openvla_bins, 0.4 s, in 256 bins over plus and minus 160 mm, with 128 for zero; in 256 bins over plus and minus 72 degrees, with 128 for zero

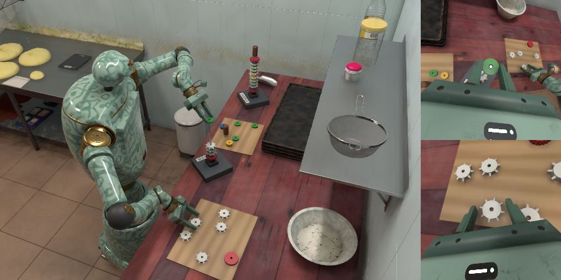R -67 352 1557, 74 56 38, -12 66 -74, 63. L -11 -104 1624, 57 82 8, -59 48 -64, 34. Base. Camera 2120, -4 -75 -66

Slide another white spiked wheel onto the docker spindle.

128 129 129 128 128 128 147 129 133 134 128 128 128 70 128 128 128
